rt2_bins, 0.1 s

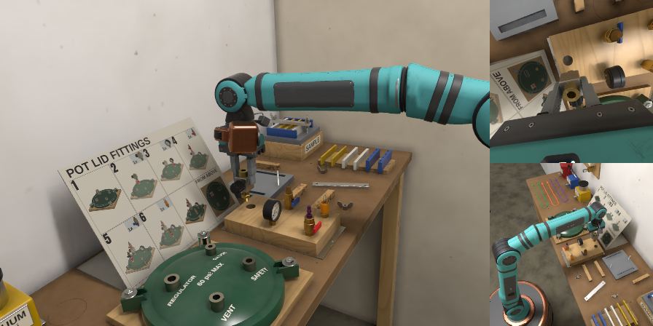R 671 352 1016, 0 0 -100, -92 -39 0, 35. Camera -114 829 1429, 79 -48 -37, -55 -83 -8

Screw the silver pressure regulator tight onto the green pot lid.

0 119 143 131 128 128 128 254
